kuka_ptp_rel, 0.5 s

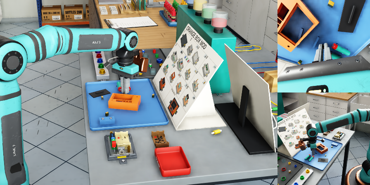R joints -43 0 104 0 76 -1, 487 402 23, -1 0 -100, -69 72 0, 6. Camera 354 -1066 756, 11 89 -45, 99 -12 1

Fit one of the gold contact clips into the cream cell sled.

PTP_REL {A1 1.67, A2 -2.38, A3 -2.56, A4 -0.06, A5 4.67, A6 0.66}
GRIP(0.0)
